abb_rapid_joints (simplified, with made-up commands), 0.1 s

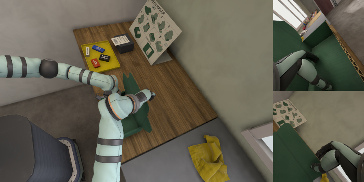R joints 78 38 -49 91 55 -84 79, 655 -55 1049, 37 6 -93, 91 16 37, 21, tips 13 22 104, 17 55 106, 4 56 105. L joints 59 22 -42 62 87 -68 -15, 590 29 794, 1 -2 -100, -41 91 -2, 76, tips 13 5 104, 18 -84 105, 4 -83 105. Torso joints 229. Base. Camera 446 -250 1557, 32 42 -85, 90 -41 14
T_ROB_R: MoveAbsJ [77.8,37.6,-48.9,91.1,54.7,-83.7,78.5], v10, fine, tool0;
T_ROB_R: g_MoveTo 20.7;
T_ROB_R: Set_thumb [12.5,22.2,104.3];
T_ROB_R: Set_index [17.4,55.2,105.6];
T_ROB_R: Set_middle [3.6,55.8,105.3];
T_ROB_L: MoveAbsJ [59.1,22.1,-41.9,62.2,87.2,-67.6,-15.3], v10, fine, tool0;
T_ROB_L: g_MoveTo 75.8;
T_ROB_L: Set_thumb [12.7,5.1,104.3];
T_ROB_L: Set_index [17.7,-83.6,105.0];
T_ROB_L: Set_middle [3.8,-82.9,105.4];
Set_torso [229.1];
Set_base [0.0,0.0,0.0];

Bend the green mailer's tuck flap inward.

T_ROB_R: MoveAbsJ [77.9,37.5,-48.9,90.7,54.8,-83.4,78.2], v20, fine, tool0;
T_ROB_R: g_MoveTo 12.6;
T_ROB_R: Set_thumb [12.5,25.6,104.3];
T_ROB_R: Set_index [17.4,49.3,105.6];
T_ROB_R: Set_middle [3.6,50.8,105.4];
T_ROB_L: MoveAbsJ [59.5,21.3,-42.4,60.1,87.1,-67.9,-15.8], v100, fine, tool0;
T_ROB_L: g_MoveTo 75.4;
T_ROB_L: Set_thumb [13.5,3.4,104.7];
T_ROB_L: Set_index [18.1,-84.2,105.0];
T_ROB_L: Set_middle [3.3,-85.8,106.7];
Set_base [-0.1,0.1,0.0];
